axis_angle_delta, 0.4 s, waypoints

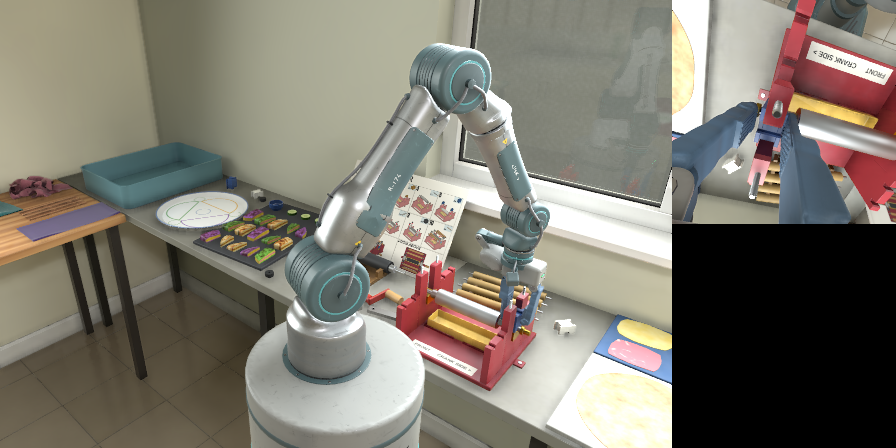R -28 -457 126, 0 0 -100, 96 30 0, 34. Base. Camera -671 417 838, 76 -48 -43, -53 -85 0

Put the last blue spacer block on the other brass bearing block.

position: 0.0 0.0 0.7; rotation: -0.27 -0.73 -0.62 0.8; gripper: 3.4
base: 0.0 0.0 0.0
